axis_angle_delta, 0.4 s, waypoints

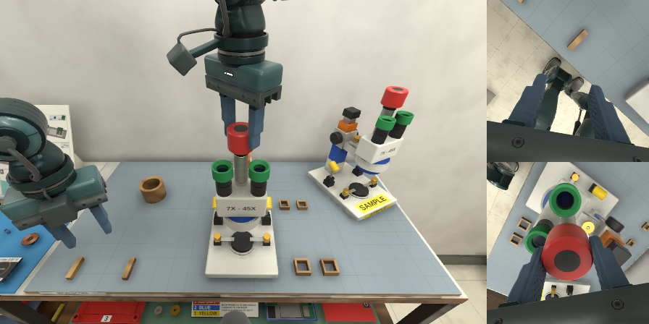R 437 -11 1148, 3 0 -100, 71 70 2, 46. L 352 266 1002, 0 0 -100, 48 -88 0, 46. Base. Head -2 38. Camera 115 -3 1335, 79 -3 -61, -3 -100 0

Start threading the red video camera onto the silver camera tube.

right position: 0.1 -0.1 -0.2; rotation: 0.03 -0.02 -1.00 31.5; gripper: 4.0
left position: 0.0 0.0 0.0
base: 0.0 0.0 0.0
